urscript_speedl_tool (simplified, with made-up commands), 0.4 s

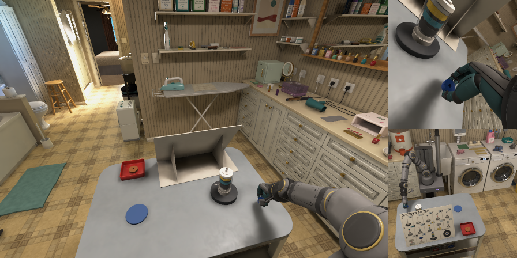R 284 625 466, 0 100 0, -4 0 100, 23, tips 13 21 104, 17 58 105, 3 57 105. Base. Camera 1537, 0 51 86, 100 0 0

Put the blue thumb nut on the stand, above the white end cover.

speedl(in_tool([0.114, 0.067, -0.163, 0.02, -0.01, -0.06]), a=5)
rq_move(230)
set_thumb([0.000, 0.000, 0.000])
set_index([0.000, 0.000, 0.000])
set_middle([0.000, 0.000, 0.000])
set_base([0.000, 0.000, 0.000])
